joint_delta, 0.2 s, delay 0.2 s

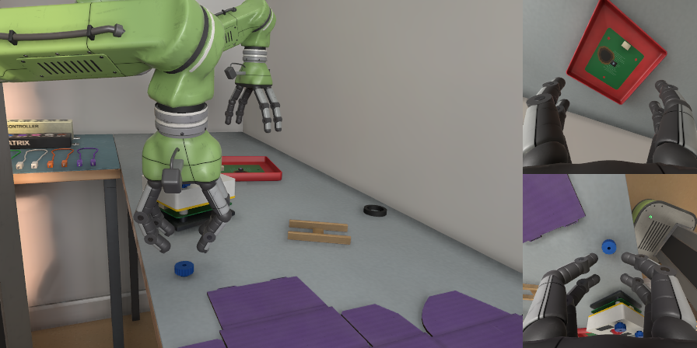R joints -11 -17 42 70 151 120 -47, 422 -80 49, -7 20 -98, -95 -31 0, 33, tips 18 -24 146, 18 24 147, -18 24 147, -18 -24 146. L joints 42 -1 22 94 64 -152 -10, 367 453 127, 0 0 -100, -85 53 0, 126, tips 18 73 147, 18 -73 147, -18 -73 147, -18 73 147. Torso joints 772. Base. Camera 632 -545 270, -22 94 -26, 97 24 4

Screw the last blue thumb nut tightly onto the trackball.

R500513476488518465514500i500501500m500500500r500500500 Lt500500500i500500500m500500500r500500500 B500500500
